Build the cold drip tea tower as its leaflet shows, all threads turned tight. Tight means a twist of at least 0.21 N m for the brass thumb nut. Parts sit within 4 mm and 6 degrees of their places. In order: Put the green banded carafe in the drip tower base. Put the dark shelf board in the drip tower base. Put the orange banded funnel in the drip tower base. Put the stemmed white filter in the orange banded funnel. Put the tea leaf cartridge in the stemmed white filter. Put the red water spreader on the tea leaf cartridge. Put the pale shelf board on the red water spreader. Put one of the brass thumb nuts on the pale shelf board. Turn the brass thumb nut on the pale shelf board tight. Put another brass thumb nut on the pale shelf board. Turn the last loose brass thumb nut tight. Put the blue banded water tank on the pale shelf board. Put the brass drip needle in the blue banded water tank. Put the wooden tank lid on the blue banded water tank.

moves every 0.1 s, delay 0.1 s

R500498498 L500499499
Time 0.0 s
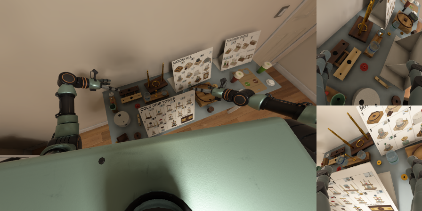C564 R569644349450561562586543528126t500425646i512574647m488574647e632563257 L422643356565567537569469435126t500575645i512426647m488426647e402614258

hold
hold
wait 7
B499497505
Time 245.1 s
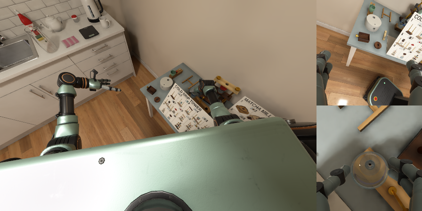C564 R578699376500594534600500498064t500460645i512540647m488540647e575617281 L422643356565567537569469435126t500575645i512426647m488426647e402614257

R500502498
Ri500501500
hold
Rt500504500i500496500m500496500
Rt500505500i500495500m500495500
Rt500505500i500495500m500495500
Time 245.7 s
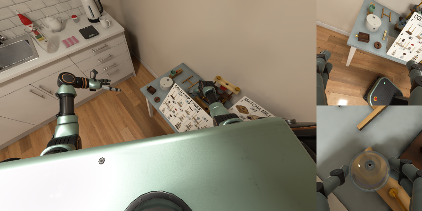C564 R578700376501594534600500498065t500458645i512540647m488541647e574617282 L422643356565567537569469435126t500575645i512426647m488426647e402614257

Rt500505500i500495500m500495500
Rt500505500i500495500m500495500
Rt500505500i500495500m500495500
R500499499500499500500t500499500i500499500m500499500
Rt500506499i500495499m500495499
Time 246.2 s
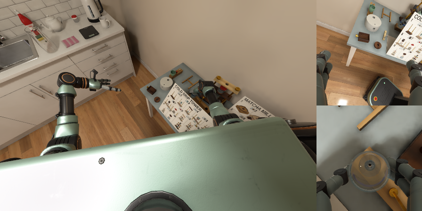C564 R578700376501594534600500498053t500465646i512534647m488535647e574617282 L422643356565567537569469435126t500575645i512426647m488426647e402614257

Rt500514497i500490498m500490498
Rt500519495i500486497m500486497
hold
Rt500518495i500486497m500486497
Rt500518496
Rm500485497
hold
R500497499
R500489499
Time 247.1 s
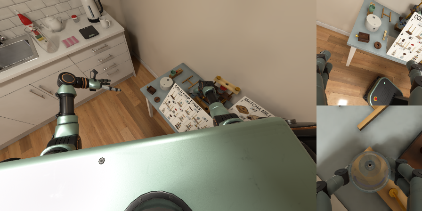C564 R578701376500594534600500499050t500467645i512533646m488533646e574617282 L422643356565567537569469435126t500575645i512426647m488426647e402614257

R501479499
R501469498
R501462498
R500455499
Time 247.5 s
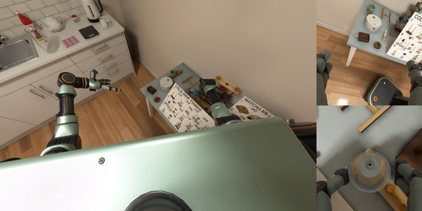C564 R578693376500594534600500499050t500467645i512533646m488534646e576618279 L422643356565567537569469435126t500575645i512426647m488426647e402614257

R500449499
R502444498
R506444496500502500500
R512448494500508500500
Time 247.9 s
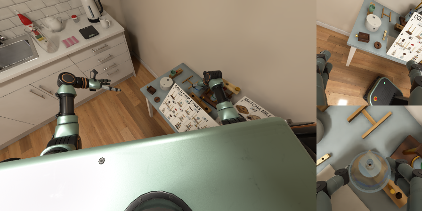C564 R579671376501594534600500499050t500467645i512533646m488534646e585615276 L422643356565567537569469435126t500575645i512426647m488426647e402614257

R518457490500515500500
R523464488500519501500
R526469487500519501500
R528470486500520500500
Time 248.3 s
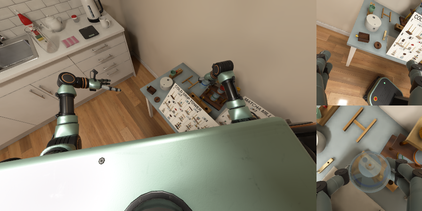C564 R585656373506594534598500481050t500467645i512533646m488534646e593612274 L422643356565567537569469435126t500575645i512426647m488426647e402614257

R528471486499520500500
R528471487499519500500
R529472488500520500500
R530477490500520500500
